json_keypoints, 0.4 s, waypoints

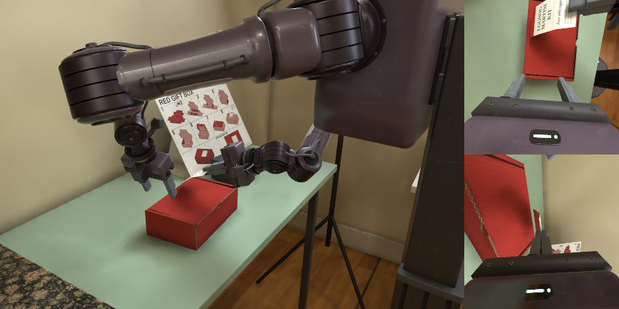R 481 -30 156, 92 15 -38, 37 6 93, 0. L 509 130 155, 7 -42 -91, -99 -16 0, 67. Base. Camera -161 763 632, 53 -75 -39, -81 -58 1
{"right": {"points": [371.4, -48.0, 200.8, 477.5, -31.1, 146.5, 485.0, -29.8, 165.2]}, "left": {"points": [500.4, 180.1, 264.0, 465.7, 122.6, 155.4, 551.7, 136.8, 155.4]}, "base": [0.0, 0.0, 0.000]}

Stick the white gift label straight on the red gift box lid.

{"right": {"points": [369.4, -39.5, 194.0, 475.5, -22.4, 139.7, 482.9, -21.2, 158.2]}, "left": {"points": [500.6, 179.3, 264.2, 465.6, 122.6, 155.3, 551.5, 136.8, 155.1]}, "base": [0.9, -0.1, 0.000]}
